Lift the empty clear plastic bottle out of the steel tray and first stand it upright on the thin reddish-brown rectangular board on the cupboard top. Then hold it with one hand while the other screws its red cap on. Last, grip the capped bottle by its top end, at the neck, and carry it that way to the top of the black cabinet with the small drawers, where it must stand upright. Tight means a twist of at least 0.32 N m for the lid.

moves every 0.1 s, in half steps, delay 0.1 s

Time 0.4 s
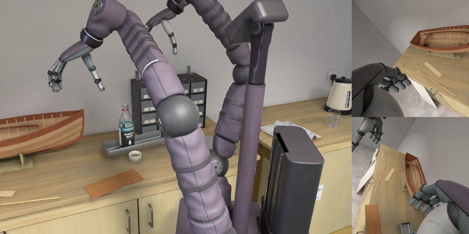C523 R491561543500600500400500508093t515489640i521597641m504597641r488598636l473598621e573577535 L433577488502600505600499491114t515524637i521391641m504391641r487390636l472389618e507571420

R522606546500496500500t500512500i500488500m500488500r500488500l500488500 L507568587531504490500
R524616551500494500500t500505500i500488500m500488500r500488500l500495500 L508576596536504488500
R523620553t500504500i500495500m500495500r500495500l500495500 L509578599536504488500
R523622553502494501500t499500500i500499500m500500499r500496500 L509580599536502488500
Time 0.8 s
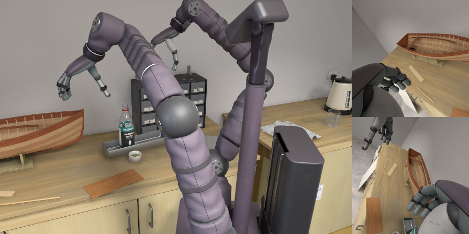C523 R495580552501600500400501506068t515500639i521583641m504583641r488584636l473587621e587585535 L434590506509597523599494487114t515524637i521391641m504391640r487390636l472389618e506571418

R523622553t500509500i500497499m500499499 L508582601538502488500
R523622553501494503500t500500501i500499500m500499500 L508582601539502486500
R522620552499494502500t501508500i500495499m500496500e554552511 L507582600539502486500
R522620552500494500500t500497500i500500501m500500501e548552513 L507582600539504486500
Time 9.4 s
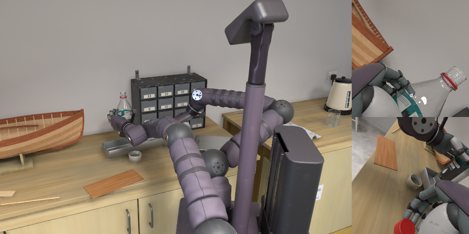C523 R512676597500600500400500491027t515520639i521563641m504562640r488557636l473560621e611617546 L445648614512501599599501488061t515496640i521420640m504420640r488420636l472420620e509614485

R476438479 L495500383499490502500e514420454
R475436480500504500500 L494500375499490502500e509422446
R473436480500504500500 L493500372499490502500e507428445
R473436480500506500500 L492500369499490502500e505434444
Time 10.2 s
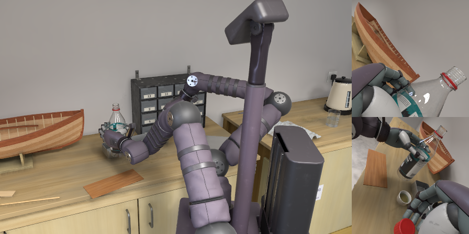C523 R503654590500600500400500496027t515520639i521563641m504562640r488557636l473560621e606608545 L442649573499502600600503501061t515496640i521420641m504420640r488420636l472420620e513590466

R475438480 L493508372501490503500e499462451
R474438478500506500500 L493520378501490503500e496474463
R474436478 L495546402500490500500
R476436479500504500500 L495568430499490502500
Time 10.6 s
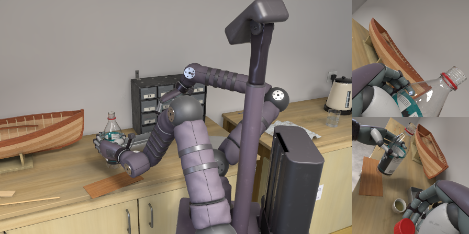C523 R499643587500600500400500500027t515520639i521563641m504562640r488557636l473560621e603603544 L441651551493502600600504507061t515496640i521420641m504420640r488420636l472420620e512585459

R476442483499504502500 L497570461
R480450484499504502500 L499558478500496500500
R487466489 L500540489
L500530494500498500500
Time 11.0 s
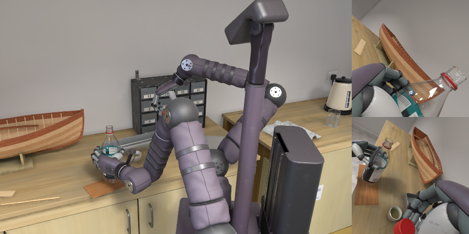C523 R495634584500600500400500502027t515520639i521563641m504562640r488557636l473560621e600600544 L440662544489502599599504511061t515496640i521420641m504420640r488420636l472420620e509589464

L499518496
L501508498
hold
hold
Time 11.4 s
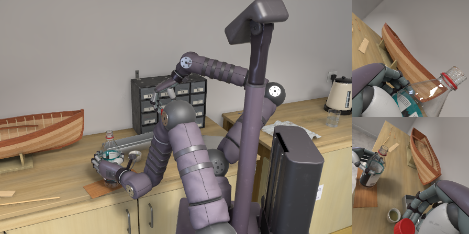C523 R495632584500600500400500502027t515520639i521563641m504562640r488557636l473560621e600600544 L440666544488502599599505512061t515496640i521420641m504420640r488420636l472420620e508591465

R484496486e494496504 Lt500491500i500505500m500501500r500502500l500501500
R465492473500502500500e483486505 Lt499500500i499500500m500501500r500501500l500499500
R438488452501504498500e467470503 Lt500502500i500498500m500498500r500498500l500498500
R420484437 Lt499504500i500496500m500496500r500496500l500496500
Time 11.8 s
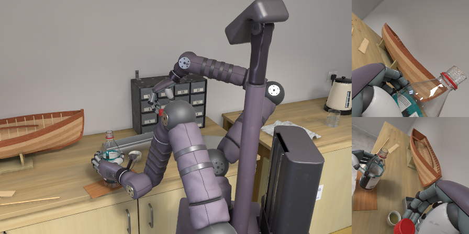C523 R490632580500600500400500503027t515520639i521563641m504562640r488557636l473560621e597597544 L440666544488502599599505512064t516498640i521418641m504419640r488419636l472418620e508591465

R405480428502506501500 Lt500510500i500490500m500489500r500490500l500490500
R398478423 Lt500516499i500485500m500486500r500484500l500486500
R396478422499506502500 Lt500512500i500489500r500488500
R397480420499506502500i499486495m501495499 Lt500505500
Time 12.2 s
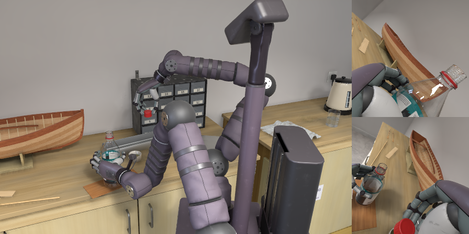C523 R473628567500600500400500506027t515520639i521563641m504562640r488557636l473560621e586588543 L440666544488502599599505512093t515513639i521404641m504405640r487404636l472404621e508591466

R397482420499506502500 Ll500496500
R398484423500506500500
R408492431
R420502437500504500500
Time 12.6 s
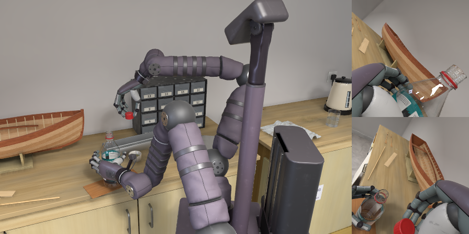C523 R455626554501600500400501510027t515520639i521563641m504562641r488557636l473560621e572580542 L440666544488502599599505512094t515512640i521403641m504404640r487403636l472400621e508591466

R430514445499504502500
R437520450
R447522458
R458520464499502502500
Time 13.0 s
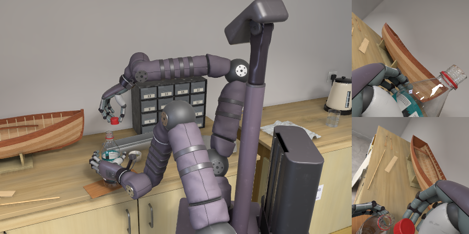C523 R443629546501600500401501511027t515520639i521563641m504562641r488557636l473560621e562576540 L440666544488502599599505512094t515512640i521403641m504404640r487403636l472400621e508591466

R474512478
hold
hold
R501498496
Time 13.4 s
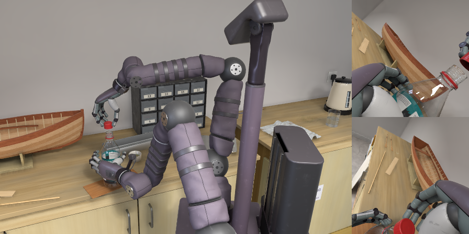C523 R440631543500600499401500512027t515520639i521563641m504562641r488557636l473560621e559575540 L440666544488502599599505511094t515512640i521403641m504404640r487403636l472400621e508591466

hold
hold
hold
R503498497
R505498498
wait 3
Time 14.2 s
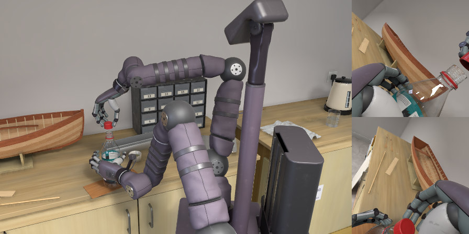C523 R440631543500600499401500512027t515520639i521563641m504562641r488557636l473560621e559575540 L440666544488502599599505511094t515512640i521403641m504404640r487403636l472400621e508591466

L499498496503500497500t500494500i500505500m500506500r500505500l500506500e501500503
L496498494505500493500t500488500i500511500m500512500r500511500l500512500
L496498494i500511500m500512500r500511500l500512500
Rt502518496m500494497 Lt500490500i500511500m500512500r500511500l500512500
Lt500498500i500501500m500501500l500504500
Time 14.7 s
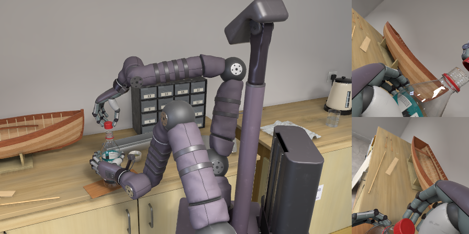C523 R440631543500600499401500512027t515520639i521563641m504562641r488557636l473560621e559575540 L439666543488501599599501512071t515501640i521414641m504416640r487414636l472413621e508591465

Lt500491500i500503500m500501500r500505500l500503500
Lt500483499i500507499m500503499r500503499l500501500
Lt501478498i500511498m500506499r500503499
Lr500504499
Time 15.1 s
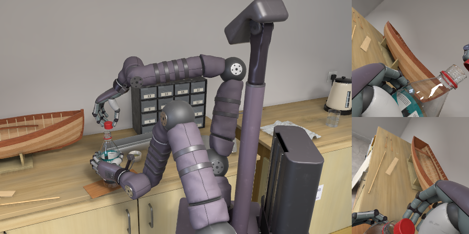C523 R440631543500600499401500512027t516520639i521563641m504562640r488557636l473560621e559575540 L439666543488501599599501512062t516495640i521418641m504418640r487418636l472417621e508591465

Lt500480498i499512498m500507499l500502500
hold
L503500497
Lt499482499r501504500l500502500
hold
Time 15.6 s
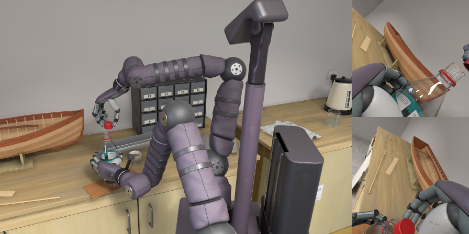C523 R440631543500600499401500512027t516520639i521563641m504562640r488557636l473560621e559575540 L439666543488501599599502512059t516493640i521419640m504419640r487419636l472418621e508591465

L501500498
hold
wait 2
R503500492 L507500498499500504500t498481498i500510499l501502500
R504502489 L511500500497500508500
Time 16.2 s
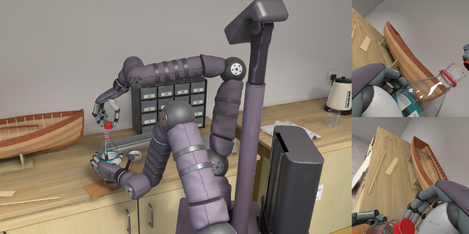C523 R440631543500600499401500512027t516520639i521563641m504562640r488557636l473560621e559575540 L439666543488501599599502511059t516494640i521419640m504419640r488419636l472418621e508591466

R505502485
R505502487
R503502491
hold
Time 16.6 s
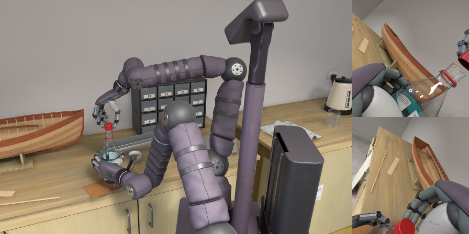C523 R440632541500600500401500512027t516520639i521563641m504562640r488557636l473560621e560575539 L440666544488501599599505511059t516494640i521419640m504419640r488419636l473419621e509591466

R501498496
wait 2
R501504496
R501510496
R501514496
R501514496502496501500
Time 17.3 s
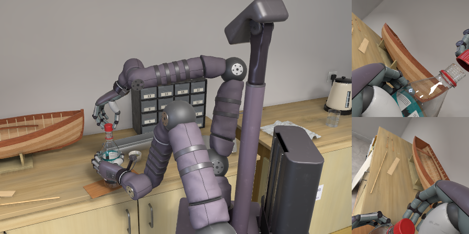C523 R440633541500600499401500512027t516520639i521563641m504562640r488557636l473560621e559575539 L440666544488501599599505511059t516494640i521419640m504419640r488419636l473419621e509591466

R501510496502474501500
R503506499500448500500t500518496i499485494
R501502498500428500500
R501502498500420500500e470508532
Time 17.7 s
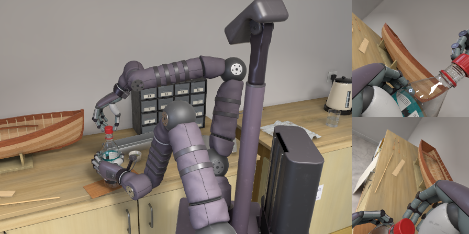C523 R440635541500600500400500494027t515520639i521562640m504561640r488557636l473560621e558576542 L440666544488501599599505511059t516494640i521419640m504419640r488419636l473419621e509591466

R501502496500418500500
R503502499500418500500
R503502499500418500500 Lt497481498m501505499r500504499l499502500
R503500499500418500500
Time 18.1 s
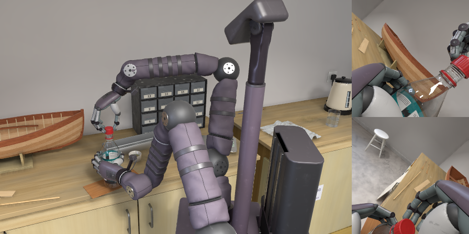C523 R441636541501600500415500448027t515520639i521562640m504561640r488557636l473560621e550576545 L440666544488502599599505511059t516494640i521419640m504419640r488419636l473419621e509591466

R501500498499418502500
R501500498499420502500
R501502498500420500500
R503502499500424500500
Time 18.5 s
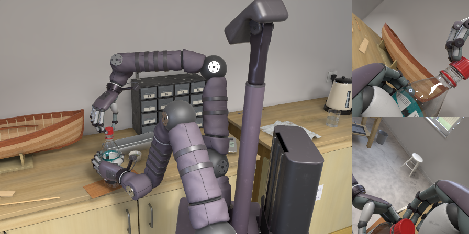C523 R441636541500600500449500414027t515520639i521562640m504561640r488557636l473560621e535573539 L440666544488501599599505511059t516494640i521419640m504420640r488420636l472419621e509591466

R503502499500446500500
R503500499500472500500
R503498497500490500500
R503498497
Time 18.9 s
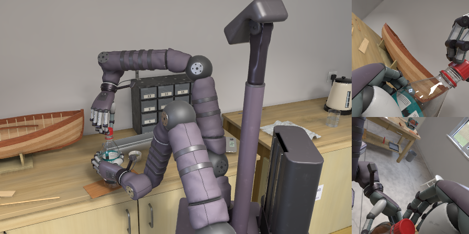C523 R441636541500600500477500403027t515520639i521562640m504561640r488557636l473560621e527573535 L440666544488501599599505511059t516494640i521419641m504420640r488420636l472419621e509591466

hold
hold
R501504498t503529492i499481492m501492497 Lr500503500l501502500
R501508498t504537488i498477490m501490496
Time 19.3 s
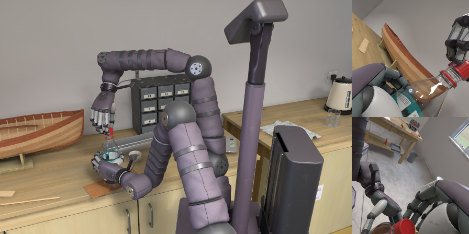C523 R441637541500600500477500403027t515520639i521562640m504561640r488557636l473560621e527573535 L440666544488502599599505511059t516494640i521419641m504420640r488420636l472419621e509591466

R501512498t504539487i498475489m501488496r500498500l500498500
R503512497
R503508497
R503504497500506500500
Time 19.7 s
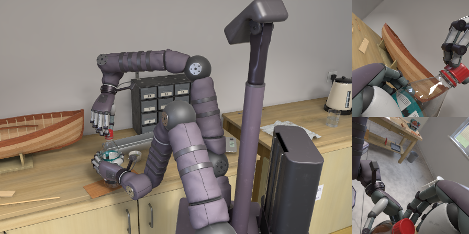C523 R441639541500600500477500403026t515521640i522562640m504561640r488555636l473558621e526573535 L440666544488502599599505511059t515494640i521419641m504420640r488419636l473419621e509591466

R503504497501538498500
R503504497501574498500
R503504497500600500500
R503504497502608501500
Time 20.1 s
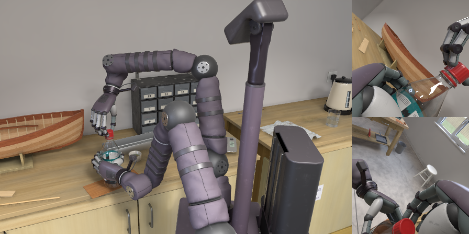C523 R441639541501600500446501416026t515521640i522562640m505561640r488555636l473558621e538573540 L440666544489502599599505511059t515494640i521420641m504420640r488419636l473419621e509591466

R499504496501608503500
R499504496501604503500
R499502496501602503500
R499502496501598503500
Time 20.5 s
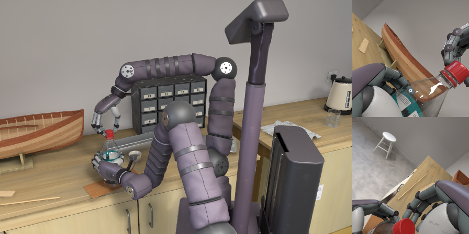C523 R441639541501600500406501465026t515521640i522562640m505561640r488555636l473558621e554576545 L440666544488501599599505511059t515494640i521420641m504420640r488420636l473419621e509591466

R499502496501596503500
R499502496501596503500
R499504496501598503500
R499504496501602503500 Lt499482498i500509499m500505499
